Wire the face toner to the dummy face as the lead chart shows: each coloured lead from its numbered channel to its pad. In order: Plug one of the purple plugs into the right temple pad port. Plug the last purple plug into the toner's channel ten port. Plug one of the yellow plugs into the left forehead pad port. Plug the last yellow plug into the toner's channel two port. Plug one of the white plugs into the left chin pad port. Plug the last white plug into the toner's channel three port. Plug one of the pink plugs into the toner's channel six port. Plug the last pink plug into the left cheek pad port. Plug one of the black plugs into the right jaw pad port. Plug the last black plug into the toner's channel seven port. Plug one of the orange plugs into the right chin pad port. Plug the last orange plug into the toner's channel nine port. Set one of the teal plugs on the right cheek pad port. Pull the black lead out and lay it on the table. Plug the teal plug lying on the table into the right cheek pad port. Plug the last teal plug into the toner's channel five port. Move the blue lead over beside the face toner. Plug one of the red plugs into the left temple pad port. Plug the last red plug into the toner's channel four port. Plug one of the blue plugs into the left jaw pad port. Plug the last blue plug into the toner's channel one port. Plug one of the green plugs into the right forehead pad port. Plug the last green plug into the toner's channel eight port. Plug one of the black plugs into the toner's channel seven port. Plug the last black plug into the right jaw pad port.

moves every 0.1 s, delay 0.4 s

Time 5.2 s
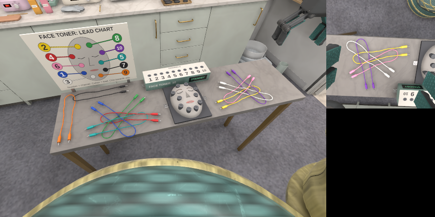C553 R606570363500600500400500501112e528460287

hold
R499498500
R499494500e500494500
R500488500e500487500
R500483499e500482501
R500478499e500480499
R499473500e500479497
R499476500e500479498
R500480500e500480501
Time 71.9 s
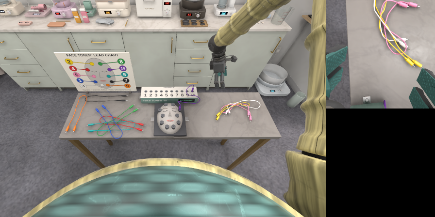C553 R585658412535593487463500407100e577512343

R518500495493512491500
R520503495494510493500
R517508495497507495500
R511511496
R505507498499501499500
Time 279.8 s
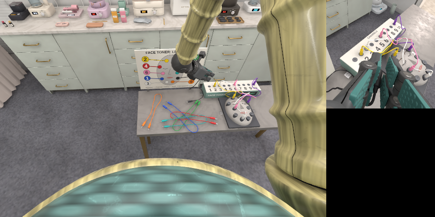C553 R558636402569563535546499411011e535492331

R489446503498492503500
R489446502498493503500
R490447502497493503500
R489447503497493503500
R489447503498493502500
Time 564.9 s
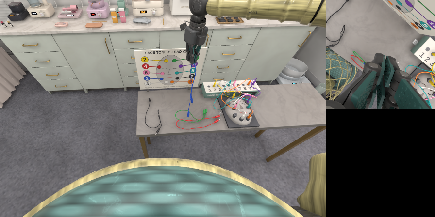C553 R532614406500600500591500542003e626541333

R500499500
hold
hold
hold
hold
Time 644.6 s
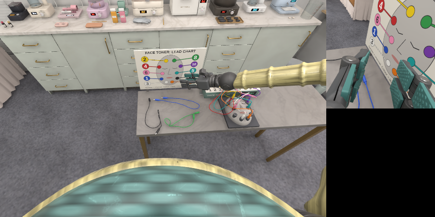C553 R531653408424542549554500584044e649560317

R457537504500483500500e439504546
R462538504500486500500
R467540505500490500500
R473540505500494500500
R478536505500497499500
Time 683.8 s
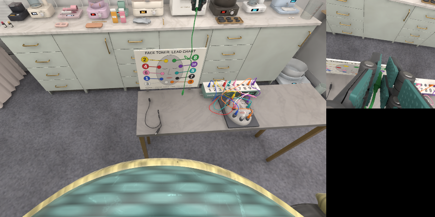C553 R532559415508576564599500488011e617487303

hold
hold
hold
hold
hold
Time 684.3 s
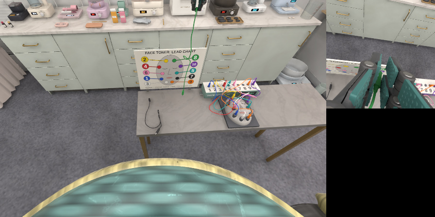C553 R532559415508576564599500488011e617487302

hold
hold
R499431500
R499384500
R498469495
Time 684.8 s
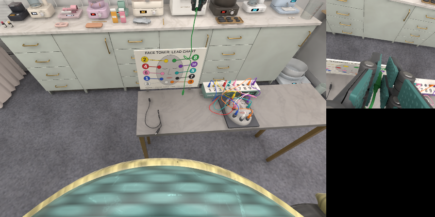C553 R532559415508576564599500488011e617487302

R498575497e505516518
R501524507
R502430506
R499476493
R495569487
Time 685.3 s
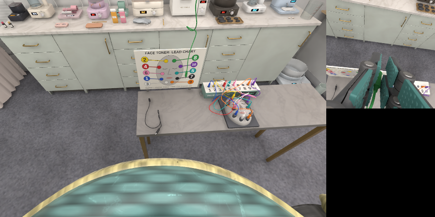C553 R532541415508576564599500488011e617485302

R498520498
R502432507
R501482501
R497571493e505517518
R498520500
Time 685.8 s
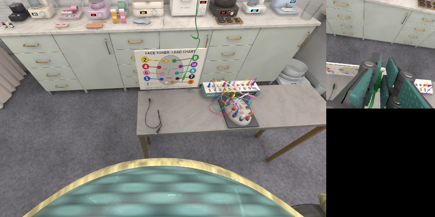C553 R532550415508576565599500488011e616484300

R501430505
R500480497
R497583492
R498590501
R501539506
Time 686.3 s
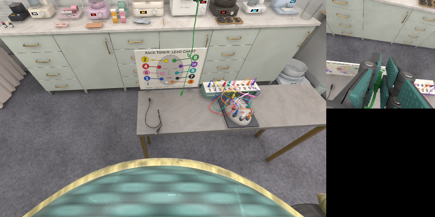C553 R533540415508576565599500488011e615482295

R501505499
R499496492
hold
hold
hold
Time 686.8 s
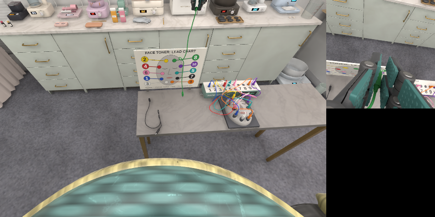C553 R532560415508576564599500488011e616486300

hold
hold
hold
hold
hold
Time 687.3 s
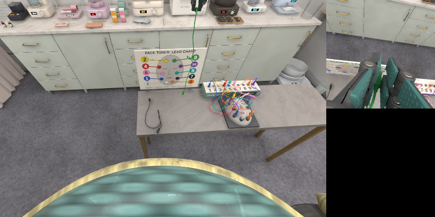C553 R532559415508577564599500488011e616486301

hold
hold
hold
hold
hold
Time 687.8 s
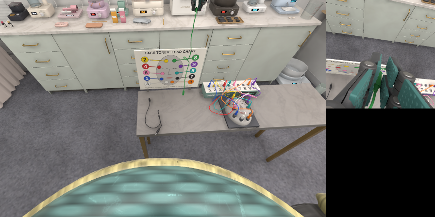C553 R532559415508577564599500488011e616486302

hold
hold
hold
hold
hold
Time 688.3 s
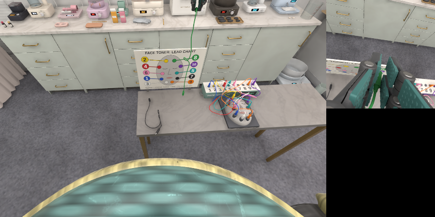C553 R532559415508576564599500488011e616486302

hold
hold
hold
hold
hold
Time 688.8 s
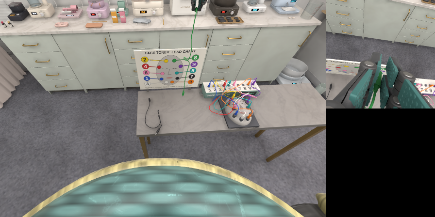C553 R532559415508576564599500488011e616486302

R505505505
R511510510
R513512512
R513512511
R513511511
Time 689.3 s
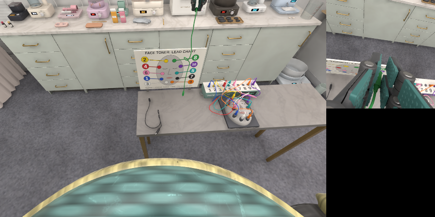C553 R532559415508576564599500488011e616486302

R512511511
R513511511
R513512511
R513511511
R512511511
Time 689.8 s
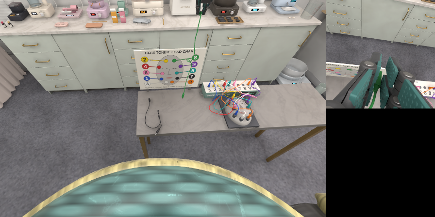C553 R540565421508577564599500488011e619492305

R512511511
R513512511
R513511511
R512512510
R507517506
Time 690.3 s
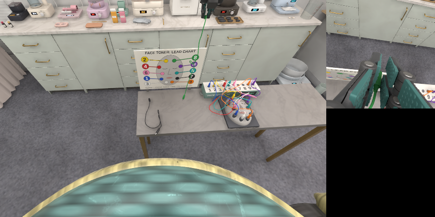C553 R547572428508577564599500488011e622496307

R502522500
R501523489
R505523477e515508494
R509526466
R511531460
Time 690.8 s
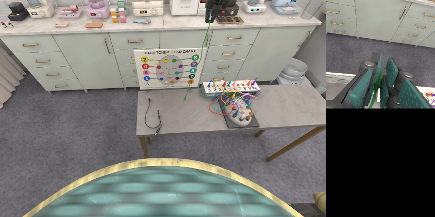C553 R553580432508577564599500488011e624501310

R511533459
R511533460
R513533460
R516532461498500500500
R523532467493498501500
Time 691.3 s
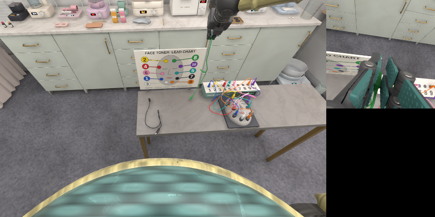C553 R557596417507576564599500488011e634505304

R528531476488496501500
R531528487485495501500
R533524496483494500500
R534520503482494500500
R536518508482495500500
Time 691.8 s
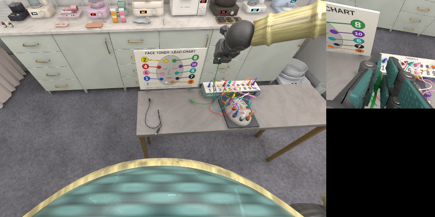C553 R565612398506579561599500489011e645512297

R536517510482494500500
R536517512482494499500
R535517513482494498500
R534518514482494498500
R533519515483494498500
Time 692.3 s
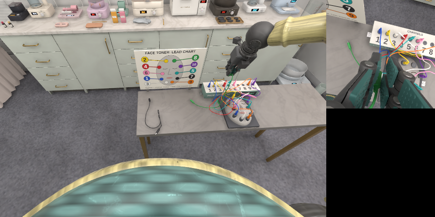C553 R586626396499595531600500501011e652520293

R532521516483494497500
R530523517483493496500
R528525518483494496500
R526530519484494496500
R524535518487495496500
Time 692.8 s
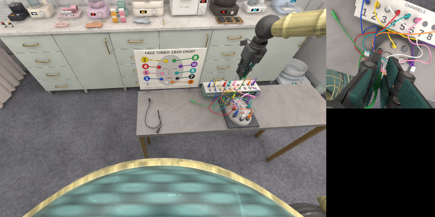C553 R603635402499600501599501511011e649527303

R517539513493497497500
R509538507498499498500
R503531502
R500522500
R499511499
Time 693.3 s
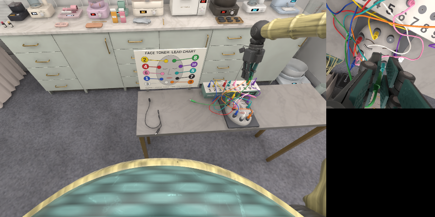C553 R619651412505595470598501522011e637540325

R499503499
hold
hold
hold
hold
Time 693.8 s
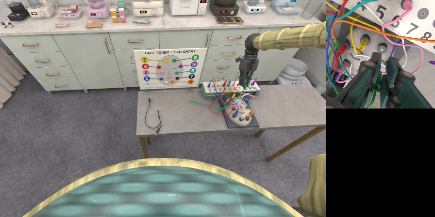C553 R621666414507595468597500522011e633549330

R500498499
R500497498
hold
hold
hold
R499504499
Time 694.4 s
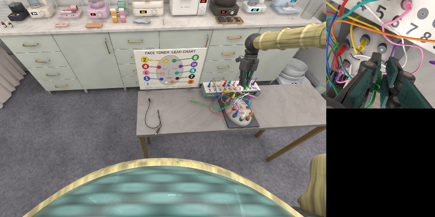C553 R621665414507595469597500522011e634549330

R499511499
R499522500
R499530500
R499527500
R500518500
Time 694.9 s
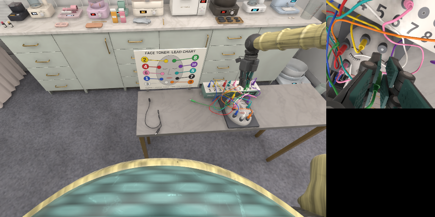C553 R621667413507595468597500522011e634550330

R499511499
R499509499
R499508500
R499507500
R500505500
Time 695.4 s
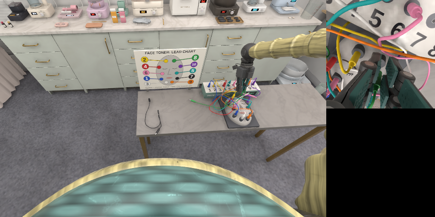C553 R621680413507595468597500522011e632558333

hold
hold
hold
R500504500
R500507500
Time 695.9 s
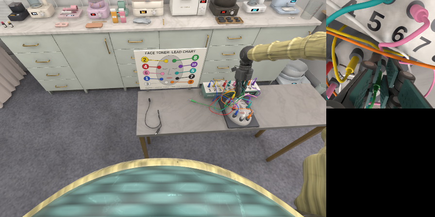C553 R621682413507595468597500522011e631559334

R500510500
R500512500
hold
hold
R500503499
R500500499
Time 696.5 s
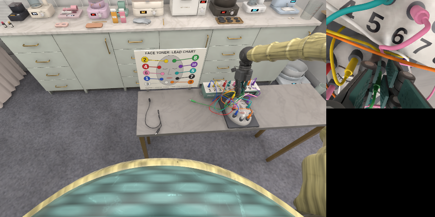C553 R622683414507594468597500522011e631561335

R500499499
hold
hold
R500501499
R500503499
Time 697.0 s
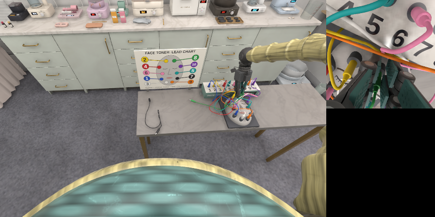C553 R621684414507595468597500522011e631561335

R500504499
R500504499500500500510
R500504499500500500509
hold
hold
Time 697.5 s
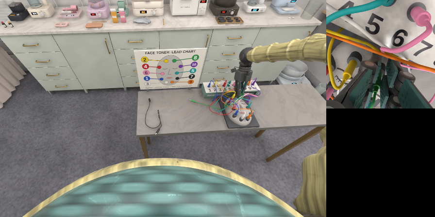C553 R622684414507595468597500522011e631561335

R499496500
R498484503
R498470506501500500524
R497459507504500501500
R496453506508500502500
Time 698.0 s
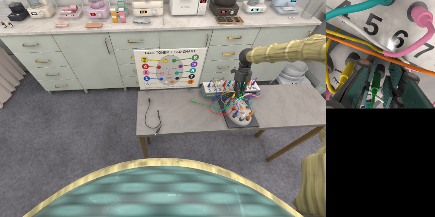C553 R621686413507595468597500522020e631561335

R494455502512500503500
R492462497516500504500
R487471495517500504500
R482477494517500505500
R477482494517500505500
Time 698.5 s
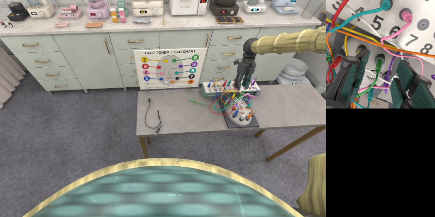C553 R620667416505597477597500523044e637548326

R474485493517500505500
R473487493518500505500
R474489493518500505500
R474492493517500504500
R473494493517500504500
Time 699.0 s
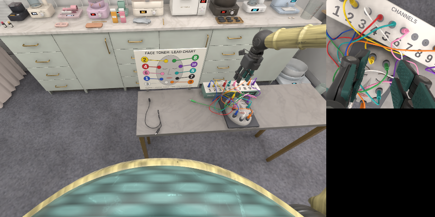C553 R611653414498600509597500523044e650538308

R473496493517499505500
R473498493517498505500
R474501493517496505500
R474503494516493506500
R477506495515491506500
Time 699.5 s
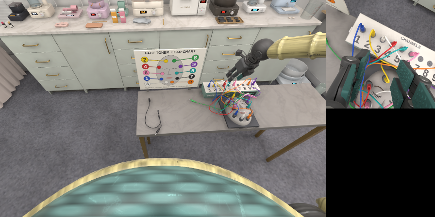C553 R596648410491590542597499523044e656535298

R479507496515490506500
R480509496514489506500
R480512497513488506500e514541488
R479516498512487506500e507539496
R478520499509485505500
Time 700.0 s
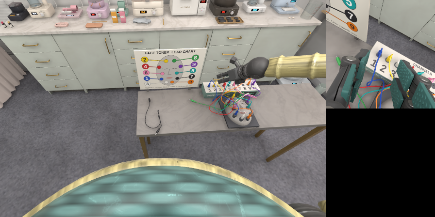C553 R582650407476573564594500534044e665550291

R476524501506484504500
R475527502503483502500
R476530502501482501500
R478532502501481501500
R483536500501482500500
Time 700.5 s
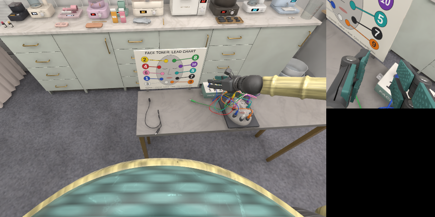C553 R571656406456557569584500554044e668565290

R489538500500483500500
R491538501500487500500
R491536503500492500500
R491529504500496500500
R492520504
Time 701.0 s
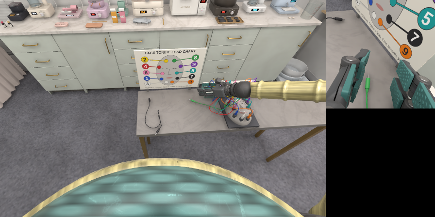C553 R559673407434554552562500579044e661573303

R495510502
hold
hold
hold
R497506503500500499482
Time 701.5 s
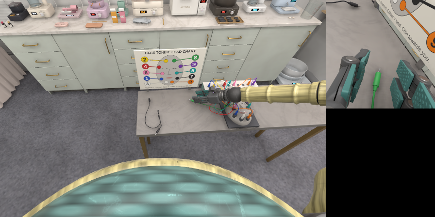C553 R554690408427554541549500587044e654583312

R494513505500501500500
R493514505500501500500
R496511503
R498505501
R500502500
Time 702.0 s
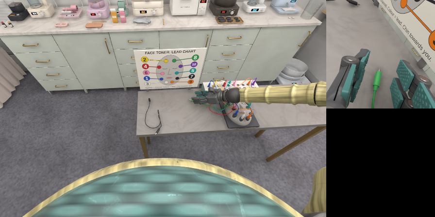C553 R554692409427554542550500587041e654584313

R500500500
R500500500500500500485
hold
hold
R499500499
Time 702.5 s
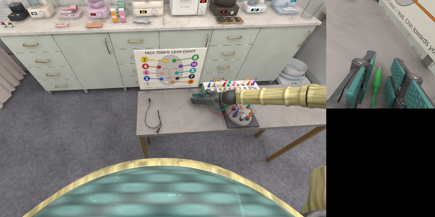C553 R552697411427554542550500586026e652589315

hold
R499503500
R499506500
hold
hold
